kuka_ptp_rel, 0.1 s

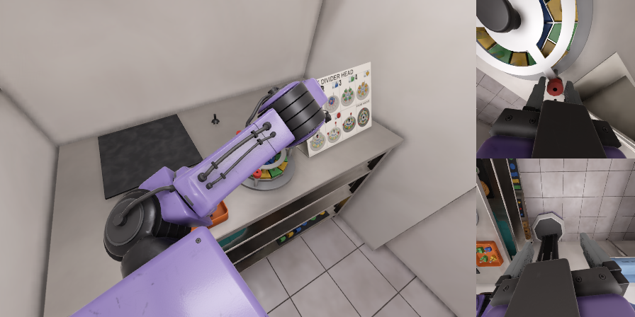R joints 151 45 65 107 -2 -123 99, 388 -170 385, 0 0 -100, 0 -100 0, 94. L joints 114 -7 -38 62 63 -77 107, 620 379 96, 0 0 -100, 89 45 0, 39. Torso joints 734. Base. Head 52 48. Camera 99 62 629, 41 53 -74, 79 -62 0

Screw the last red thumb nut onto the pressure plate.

L: PTP_REL {A1 -0.19, A2 -0.15, A3 -0.42, A4 -0.06, A5 0.61, A6 -0.31, A7 6.04}
